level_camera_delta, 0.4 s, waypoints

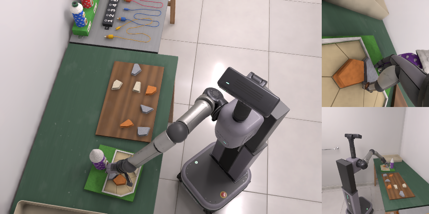R -257 1668 473, 0 99 17, -100 0 2, 34, tips 12 7 105, 12 70 105, 5 37 58, -9 35 50. Base. Camera 2614, -1 89 45, 100 1 0

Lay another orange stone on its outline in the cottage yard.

R500493500500500500499t500500500i500500500m500500504r500499505 B500500500
